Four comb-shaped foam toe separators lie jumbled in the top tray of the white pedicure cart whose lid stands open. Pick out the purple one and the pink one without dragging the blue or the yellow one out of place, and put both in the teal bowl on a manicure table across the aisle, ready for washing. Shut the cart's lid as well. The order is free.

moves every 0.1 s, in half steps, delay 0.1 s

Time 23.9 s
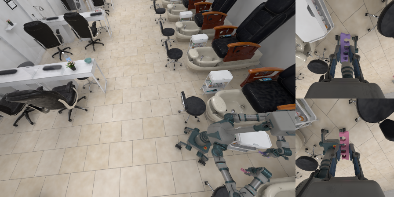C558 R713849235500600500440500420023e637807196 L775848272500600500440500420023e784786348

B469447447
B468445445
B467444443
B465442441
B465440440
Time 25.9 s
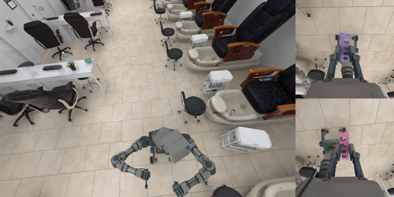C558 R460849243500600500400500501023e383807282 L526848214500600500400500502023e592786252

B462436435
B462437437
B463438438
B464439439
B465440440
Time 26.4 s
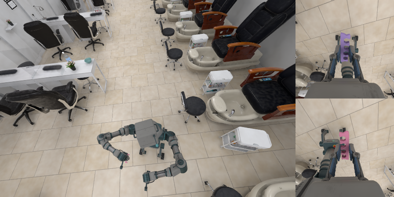C558 R406849282500600500403500525023e341807337 L462848238500600500403500526023e537786259

B465441441
B466443443
B468445444
B469447446
B470448448
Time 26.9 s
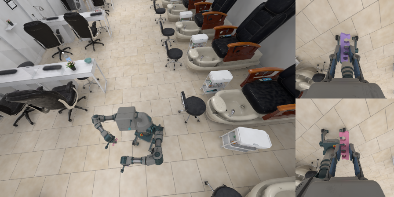C558 R366849327500600500411500546023e314807394 L412848272500600500411500546023e489786276

B471450450
B472451451
B473454454
B475456457
B476458459
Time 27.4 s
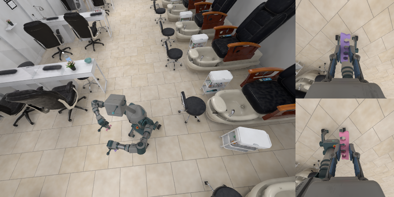C558 R340849371500600500421500561023e302807445 L376848309500600500421500561023e454786298

B478461461
B480464463
B481466466
B482468469
B484471472
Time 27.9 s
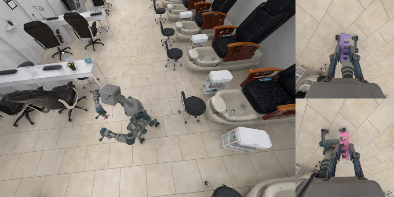C558 R327849407500600500430500571023e299807485 L353848341500600500430500572023e430786319

B486474474
B487477477
B489480480
B491483483
B492486486
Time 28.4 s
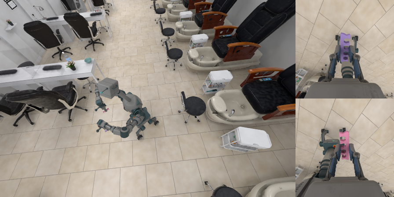C558 R321849432500600500436500577023e300807509 L342848363500600500437500578023e416786333

B494489489
B496492492
B498495495
hold
B500498499
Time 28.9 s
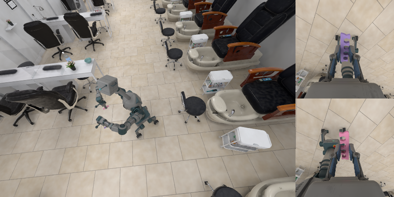C558 R319849440500600500439500579023e301807517 L338848371500600500439500580023e412786337

B500495499
B500491498
B501487497
B501483496
B501480496
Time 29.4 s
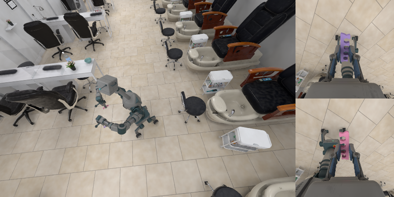C558 R317849444500600500440500580023e298807523 L335848374500600500440500580023e407786342

B501476495
B501473493
B501470492
B502466491
B502462491
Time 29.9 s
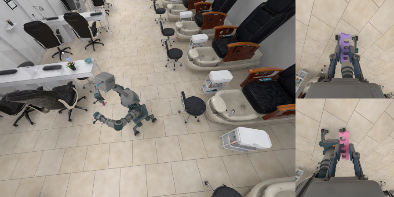C558 R307849458500600500442500581023e290807538 L323848388500600500442500581023e394786354

B502459490
B502456489
B502453488
B501450487
B502447487
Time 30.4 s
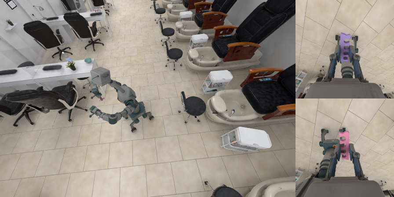C558 R292849481500600500445500583023e278807563 L306848410500600500445500584023e375786375

B502445486
B502442486
B502440485
B503437484
B503435484
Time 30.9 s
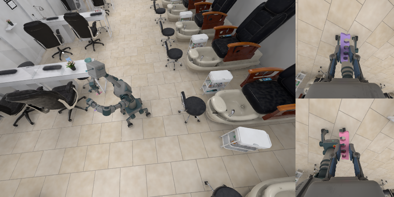C558 R275849512500600500450500586023e265807596 L284848441500600500450500587023e350786403

B502433484
B502431483
B502430482
B503428482
B503427482
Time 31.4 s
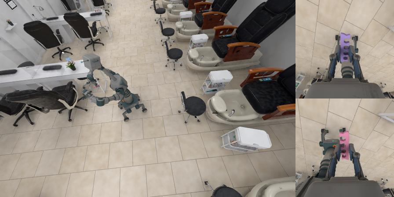C558 R255849551500600500455500589023e251807635 L260848480500600500456500590023e324786437

B503425481
B502425481
B502424481
B502424481
B503424481
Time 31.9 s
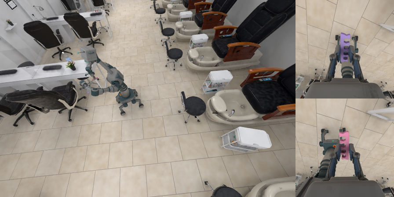C558 R237849595500600500462500592023e238807680 L237848524500600500462500593023e297786477

B503423481
B503423481
B502423481
B502424480
B502424481
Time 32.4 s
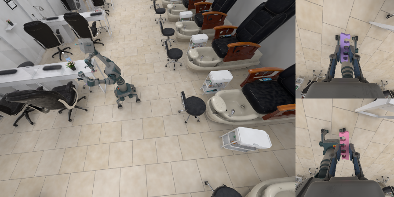C558 R222849642500600500468500595023e229807726 L216848570500600500469500595023e273786519

B503425481
B503425481
B503427482
B502427482
B502429482
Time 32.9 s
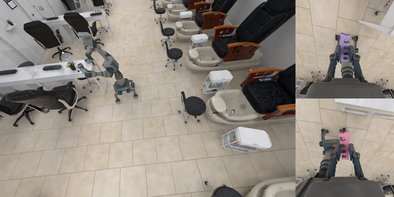C558 R210849688500600500475500597023e223807770 L200848617500600500476500597023e253786561

B502430483
B503432483
B503435484
B502437484
B502439484
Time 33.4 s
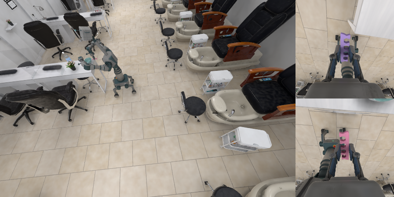C558 R202850730500600500481500598023e221807811 L187848660500600500482500598023e237786600

B502441485
B502443486
B502446487
B502449487
B502452488
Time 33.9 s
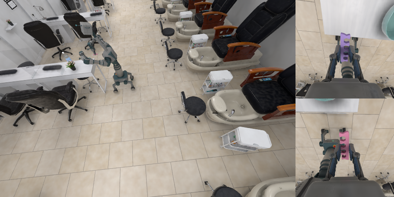C558 R198849766500600500487500599023e221807845 L179848697500600500487500599023e226786634

B502454489
B502458489
B502461490
B501464491
B501468492
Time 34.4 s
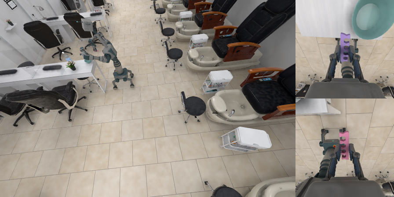C558 R196849793500600500491500600023e222807870 L174848725500600500491500600023e219786659

B501472493
B501474494
B501478495
B501482495
B501486496
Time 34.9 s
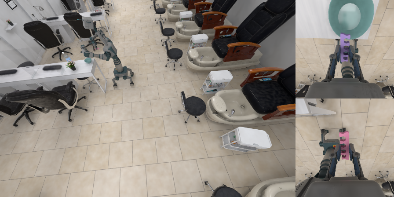C558 R195849810500600500493500600023e223807884 L172848742500600500494500600023e216786673

B501490497
B500493498
hold
hold
hold
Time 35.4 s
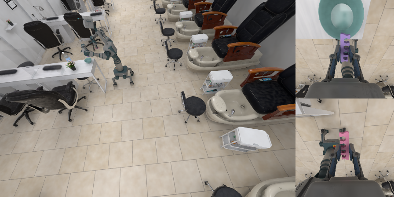C558 R195849814500600500494500600023e223807888 L172848747500600500494500600023e215786677

hold
hold
hold
L485502496
L464508491
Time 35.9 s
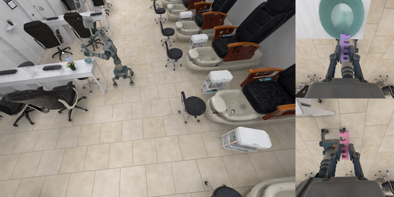C558 R195849814500600500494500600023e223807888 L171848746500600500494500600023e214787678

L443520486
L433532484
L445548486e470538519
L464562489e478532513
L483570496
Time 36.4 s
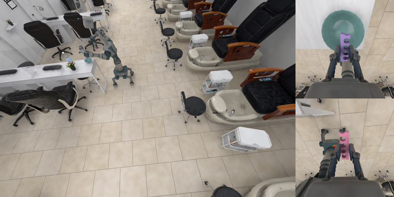C558 R195849814500600500494500600023e223807888 L157857744501600500494500600023e208795681

L495570497
L502564498
L504550497
L504534499
L502520500
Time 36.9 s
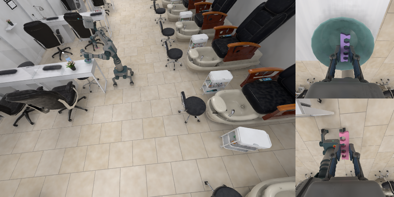C558 R195849814500600500494500600023e223807888 L155875743500600500495500600023e205802681

L502508498
L502502498500500500524
hold
hold
hold
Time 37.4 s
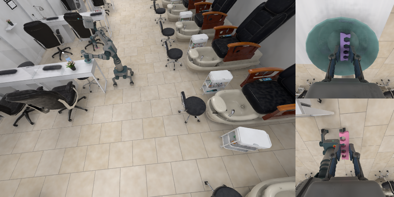C558 R195849814500600500494500600023e223807888 L155877743500600500495500600043e204803681

hold
L504484497
L504466497e505486503
L502442500e509474507
L504426499
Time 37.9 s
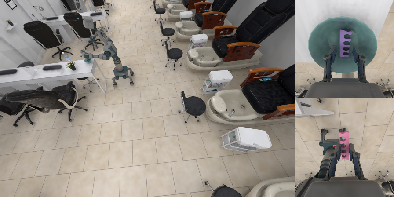C558 R195849814500600500494500600023e224807888 L155872743500600500495500600048e206799681

L507414491
R499496494 L511406480
R493496479 L528418459e530468469
R482496460 L541438437e541472447
R470494436 L549464422e545488433
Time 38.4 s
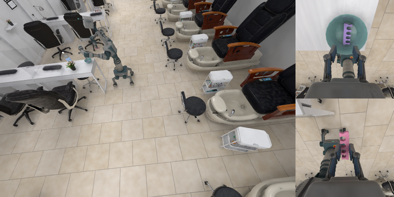C558 R194849812500600500494500600023e220805885 L159851737499600500494500600048e214790673

R460496419 L554484413e547502424
R453496414 L553492409e551506424
R455494414 L555490411e556508427
R455494414 L558490413e558512431
R455496414 L556492413
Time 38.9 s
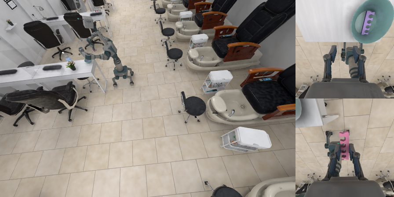C558 R182849790501600500494500600023e205801864 L172846714499600500494500600048e229791652

R455496414 L556492413
R455494414 L554494417
R455494414 L545494433
R453496416e478498406 L531494451
R453496418 L517496475
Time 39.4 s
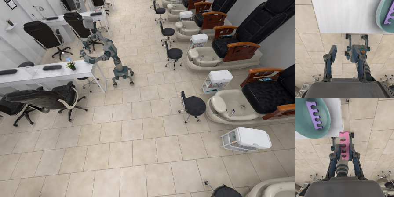C558 R169848767501600500494500600023e196800840 L185845693499600501494499600048e245798637

R453496418
R454508420
R459522427 L503498504500500500500
R472536450 Le498496502
R486542472
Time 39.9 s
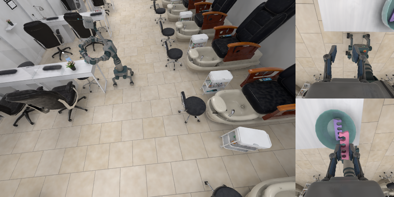C558 R157852745501600500494500600023e193804816 L186845691500600500494500600048e246798637

R495534491
R498524500
R501510504
hold
hold
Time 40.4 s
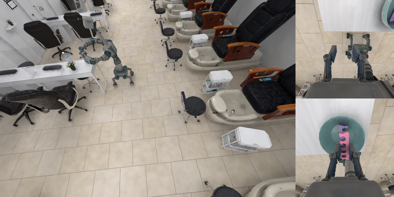C558 R155859743500600500494500600023e192807815 L186845691500600500494500600048e246798637

hold
hold
R503498504 L501496504
R503498506
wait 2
R503496504
